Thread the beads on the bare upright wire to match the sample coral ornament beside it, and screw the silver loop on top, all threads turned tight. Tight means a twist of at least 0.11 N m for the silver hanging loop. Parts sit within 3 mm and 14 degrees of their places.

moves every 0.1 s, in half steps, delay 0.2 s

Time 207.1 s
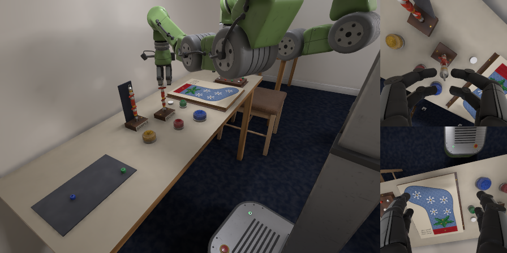C533 R543570489500600500433500426126t518426647i518574647m482574647r482426647e589535433 L472580463500600500477500597023t519519630i518480631m482481630r482519630e508532396

L488500511502382501500
L486498507500382500500
L485498505500382500500
L485498503500392500500t500495500i500505499m500505500r500495500
L486498498500408500500
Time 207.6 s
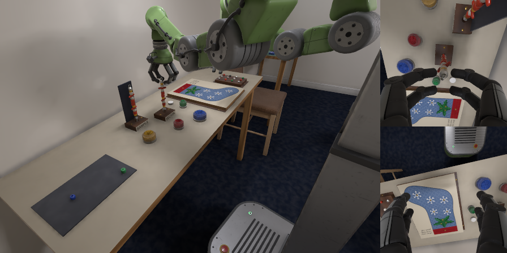C533 R543570489500600500433500426126t518426647i518574647m482574647r482426647e589535433 L469580466500600500408500538023t519519630i518481631m482481630r482519630e506532399

L490496497500430500500i500505500r500495500
L494498495500452500500t500497500i500505500m500505500r500495500
L497498495502472501500i500505500m500505500r500495500
Lt500502500i500499500m500505500r500495500
L500500497500498500500i500499499m500505500r500495500
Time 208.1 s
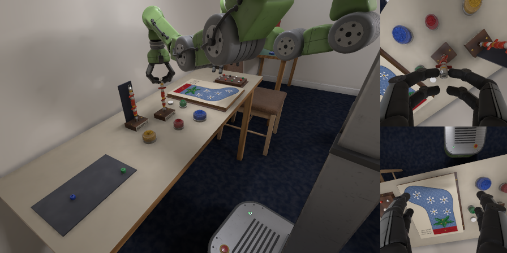C533 R543570489500600500433500426126t518426647i518574647m482574647r482426647e589535433 L466580467500600500404500473012t519514631i518486631m482487630r482513630e504533401

Lm500505500r500495500
Lm500505500r500495500
Lt500494497i500508496m500507496r500493496
Lt500485492i500520488m500517487r500483487
Lt500480487i500528479m500525477r500475477
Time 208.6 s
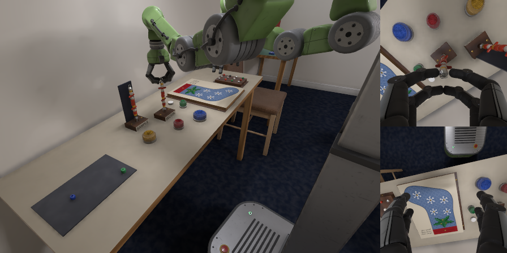C533 R543570489500600500433500426126t518426647i518574647m482574647r482426647e589535433 L466580467500600500404500471015t519516630i518485630m482493631r482507631e504533401

L501496498500502500500t500481486i500529477m500527475r500473475
L503496497500508500500t499481486i500529477m500528474r500472474
L504496498500516500500t499480486i500531476m500528475r500471475
L503496500500526500500
L504496501500534500500
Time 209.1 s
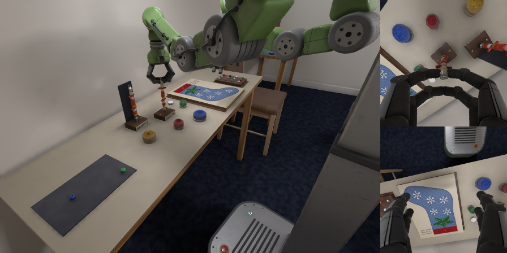C533 R543570488500600500433500426126t518426647i518574647m482574647r482426647e589535433 L466580466500600500403500476008t518512629i518488629m482495629r482505629e504533401

L507496501500544500500
L509498502500550500500
L510498501500558500500
L511498499500564500500
L513498498500568500500
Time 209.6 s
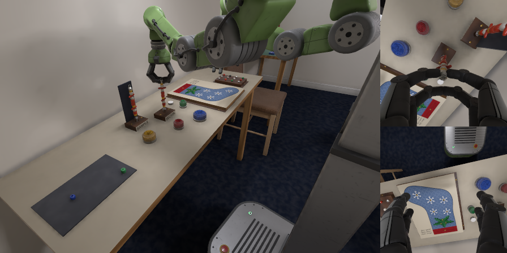C533 R543570488500600500433500426126t518426647i518574647m482574647r482426647e589535433 L468580466500600500401500515007t518511629i518488630m482495629r482505629e505533400

L514498496500568500500
L511498493500566500500
L511498491500566500500
L511498491500566500500
L509498489500566500500
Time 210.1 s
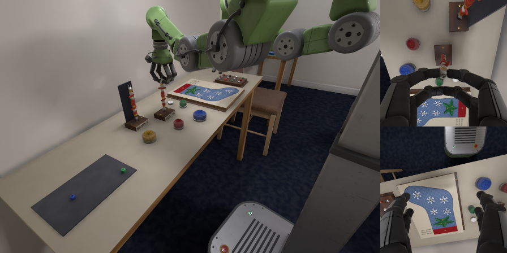C533 R543570489500600500433500426126t518426647i518574647m482574647r482426647e589535433 L470580466500600500422500563007t518511629i518488630m482495629r482505629e506532399

L508498488500566500500
L508498488500566500500
L506498487500566500500
L503498487498568499500
L505498488498568499500
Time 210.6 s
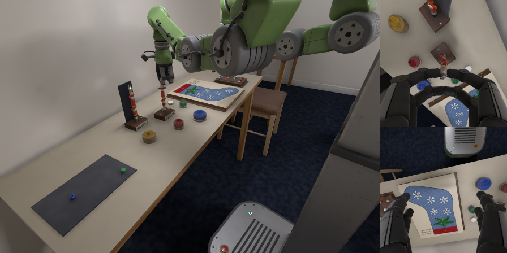C533 R543570489500600500433500426126t518426647i518574647m482574647r482426647e589535433 L472580464500600500470500596007t518511630i518488630m482495629r482505629e508532397

L506498487500566500500
L506500487500566500500
L506500487500566500500t500480484i500530474m500529474r500472474
L505500485500566500500
L505500485500566500500
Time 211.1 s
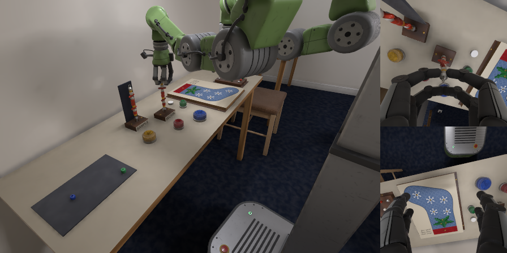C533 R542570489500600500433500426126t518426647i518574647m482574647r482426647e589535433 L471580461500600500529500596006t519511630i518489630m482495629r482505629e508531395

L502500486500566500500
L502500486500566500500
L505496497500490500500t498480484i500530474m500530473r500470473
hold
L508496497
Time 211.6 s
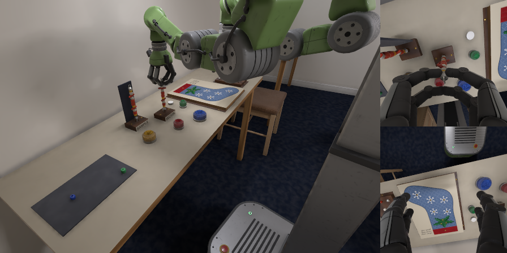C533 R542570489500600500433500426126t518426647i518574647m482574647r482426647e589535433 L469580460501600500569500572002t519509629i518490629m482495629r482505629e508529393

hold
hold
Lt501483487i500523479m500530474r500470473
Lt501484488i500521481m500528476r500472475
L510492488502510501500t501490492i500514488m500520484r500480484
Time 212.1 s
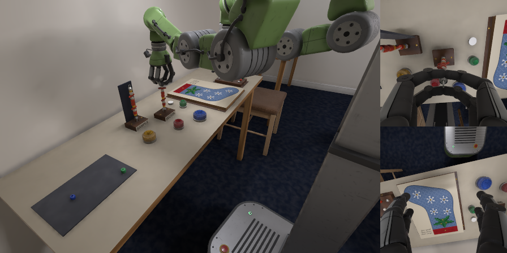C533 R542570489500600500433500426126t518426647i518574647m482574647r482426647e589535433 L469580461501600499562500578000t517507628i518496628m482495629r482505630e508529394

L509494487502520501500t501502499i500498498m500502496r500499496
L506494487503526500500t501512502i500486502m500487500r500513500
L505494488503528500500t500512502i500484502m500486501r500514501
L502494491502528501500t500511502i500485502r500512502
L495498496502526501500t500504501i500492501
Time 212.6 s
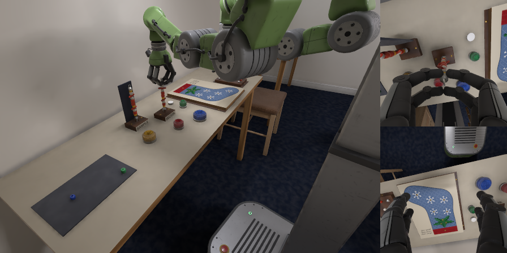C533 R543570489500600500433500426126t518426647i518574647m482574647r482426647e589535433 L469580460501600500573499568009t518514629i518488629m482490629r482510629e508528394

L494502500500516500500i500499500
L496502502500506500500t500499500
Li500502500
hold
L505496494502496501500
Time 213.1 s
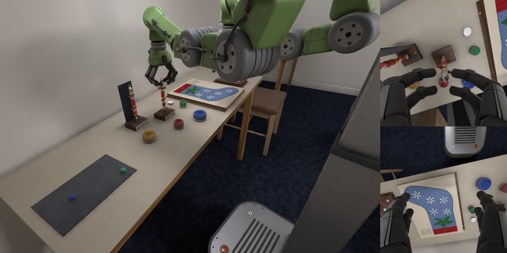C533 R542570489500600500433500426126t518426647i518574647m482574647r482426647e589535433 L469580460501600500583500556025t518520631i518479631m482481630r482519630e507527394

L509498492502484501500
L513498490500466500500
L513498498500444500500
L509498505500426500500
L508500509500410500500
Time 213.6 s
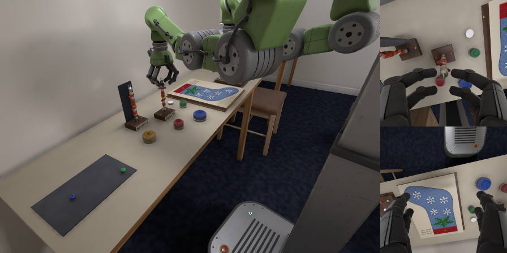C533 R543570488500600500433500426126t518426647i518574647m482574647r482426647e589535433 L471579459500600500572500569023t518520631i518480631m482481630r482519630e508529392

L507498511500402500500
L505498512500398500500
L501498514500398500500
L498498511500404500500
L497498510500414500500
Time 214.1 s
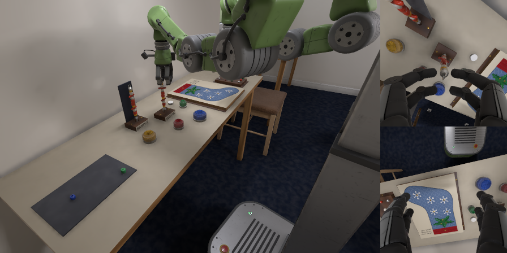C533 R543570489500600500433500426126t518426647i518574647m482574647r482426647e589535433 L472579462500600500497500600023t518520631i518480631m482481630r482519630e509532395

L496498507502434501500
L499500504502452501500i500501500
L500510500501474498500t500497499i500504499m500504499r500496499
L500520497501490498500t500499500i500501500m500500501r500499500
L500528497500496500500
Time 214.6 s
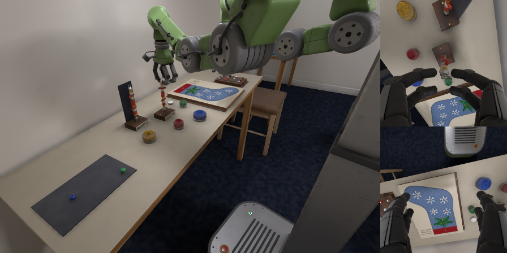C533 R543570489500600500433500426126t518426647i518574647m482574647r482426647e589535433 L471580465499600500439500580023t518520631i518481631m482481630r482519630e508533398

L498528499500494500500
L500522500500492500500
L498516499502488501500t500498500i500503500m500503500r500498500
L500506500502480501500t500498499i500503499m500504498r500497499
L497502500500468500500t500491495i500514493m500515492r500486493
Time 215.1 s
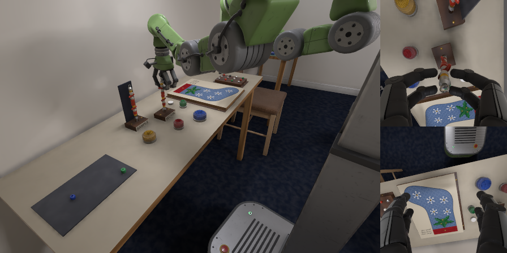C533 R543570489500600500433500426126t518426647i518574647m482574647r482426647e589535433 L471587465500600500434500575020t518518631i518482631m482482631r482518630e507536398

L496498502500458500500t500497500i500502500m500502500r500498500
L494498500500452500500t500494498i500510496m500509496r500491496
L494498500500450500500t500491495i500515492m500511494r500489494
L494500500500450500500t500492495i500514492m500510494r500490494
L493500499500448500500t500494496i500510495m500503499r500498499
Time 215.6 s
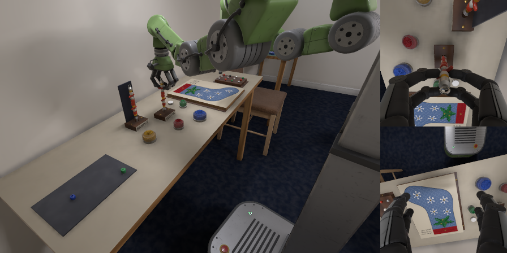C533 R543570489500600500433500426126t518426647i518574647m482574647r482426647e589535433 L470587466500600500413500550011t518514630i518487629m482492627r482508627e507535398

L493500499501448498500t500499500i500503499m500497502r500503502
L491500498501448498500t501503501i500497501m500491504r500509504
L491500498500448500500t501503502
L493502496500448500500
L493502496502448501500i500501500m500499501r500501501
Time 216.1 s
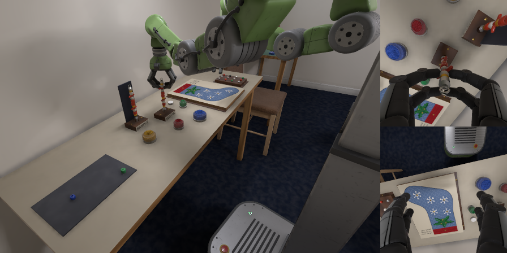C533 R543570489500600500433500426126t518426647i518574647m482574647r482426647e589535433 L468587467500600500400500502015t519516629i518486629m482487629r482513629e505535400

L494502495500450500500t500497499i500505498m500504499r500497499
L494504492500450500500t500494497i500509496m500508496r500492496
L494502492501448498500t500490495i500514493m500512493r500488493
L494502492501448498500i500515493m500510494r500490494
L495502493500452500500t500491496m500507497r500493497
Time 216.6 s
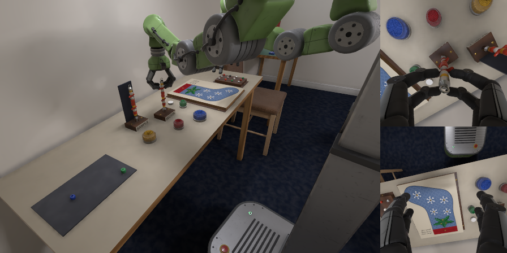C533 R543570489500600500433500426126t518426647i518574647m482574647r482426647e589535433 L466587466500600500410500457013t519515629i518486629m482493626r482508626e504535400

L495500493500456500500t500493498i500511496m500504500r500496500
L497500495502464501500t500495499i500508498m500501501r500499501
L497500495502474501500t500498500i500504499m500498502r500502502
L500502494500486500500t500501501i500499501m500493503r500507503
hold
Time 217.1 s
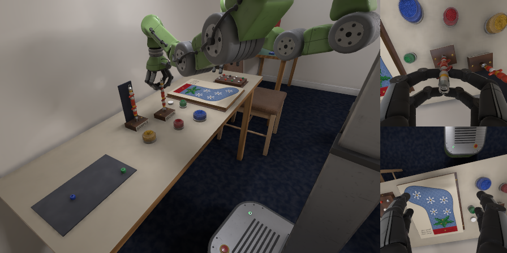C533 R543570488500600500433500426126t518426647i518574647m482574647r482426647e589535433 L464586465500600501430500429011t519514629i518487630m482493628r482507627e504536399

hold
hold
L503502497500510500500
L504502498500520500500m500501500r500499500
L503502500500522500500t500501500i500499500m500501500r500499500
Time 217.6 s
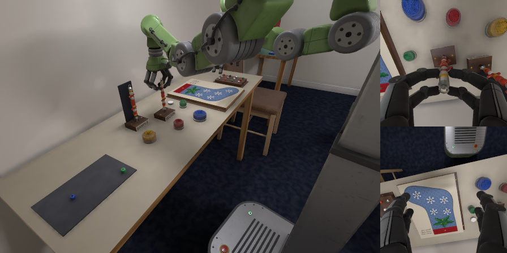C533 R543570489500600500433500426126t518426647i518574647m482574647r482426647e589535433 L464587465500600500430500429013t519515630i518486630m482487630r482513630e503536399

L503502500502522501500t500502500m500499500r500501500
L504502498502520501500t500503500i500498500m500498500r500502500
L504498498500516500500t500503500i500497500m500496500r500504500
L501490498t500503500i500496500m500495500r500505500
L501480498m500495500
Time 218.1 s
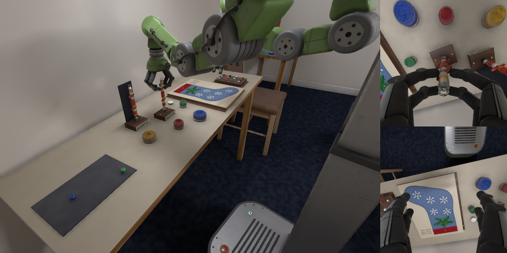C533 R543570489500600500433500426126t518426647i518574647m482574647r482426647e589535433 L465587466500600500419500442018t519518630i518484630m482486630r482515630e504536399

L501472498r500503501
L503466497t500500501m500498501
L500468497
L500478497
L500488497i500499501
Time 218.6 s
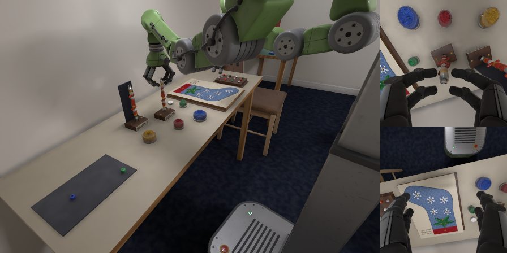C533 R543570489500600500433500426126t518426647i518574647m482574647r482426647e589535433 L465581466500600500418500443023t519520631i518481630m482481631r482519631e503534400

hold
hold
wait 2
L500498497500490500500
L498498496500478500500
L497498495502462501500
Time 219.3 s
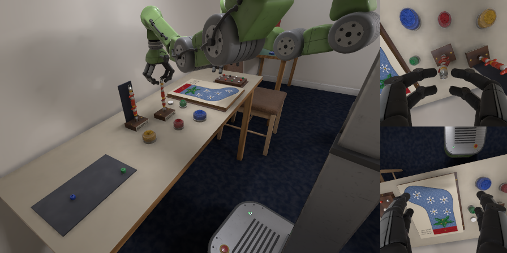C533 R543570489500600500433500426126t518426647i518574647m482574647r482426647e589535433 L465580466500600500418500443023t519520631i518480631m482481631r482519631e503533400

L495500493502454501500
L497500492500460500500
L498498493500472500500
L498498496500486500500
hold
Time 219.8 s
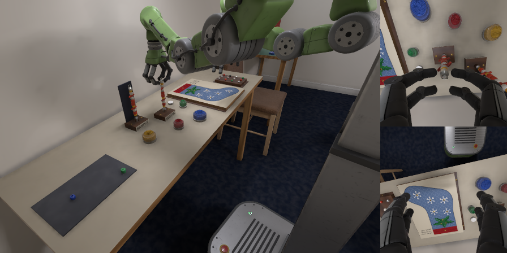C533 R543570489500600500433500426126t518426647i518574647m482574647r482426647e589535433 L464580465500600500439500421023t519520631i518480631m482481631r482519631e503534400

hold
hold
L501498496500500500500
Lt500497500i500503500m500503500r500497500
Lt500494500i500505500m500505500r500495500
Li500505500m500505500r500495500
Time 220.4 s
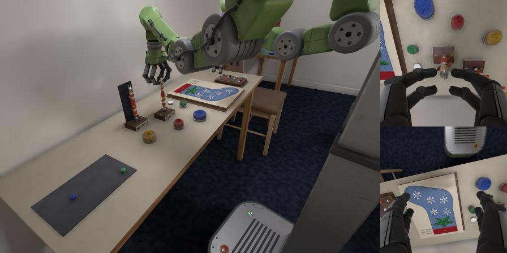C533 R543570489500600500433500426126t518426647i518574647m482574647r482426647e589535433 L464580465500600500444500417022t519519631i518481631m482481631r482518631e503534400

Lt500496500i500505500m500505500r500495500
Lt500497500i500505500m500505500r500495500
Lt499500500i500501500m500505500r500495500
Lt500502500m500505500r500495500
Lt500502499i500500499m500505500r500495500
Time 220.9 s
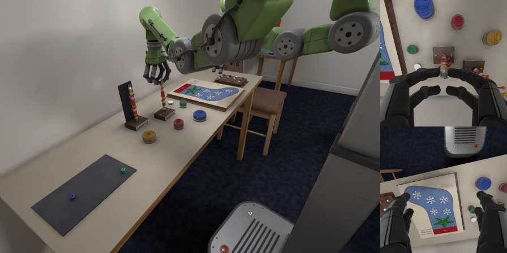C533 R543570489500600500433500426126t518426647i518574647m482574647r482426647e589535433 L464580465500600500444500417011t519514631i518486632m482488631r482512631e503534400

Lm500505500r500495500
Lt500495497i500508496m500506496r500494496
Lt500486492i500521487m500517486r500483486
Lt500479486i500530476m500526475r500474475
Lt500479485i500531474m500528474r500472474
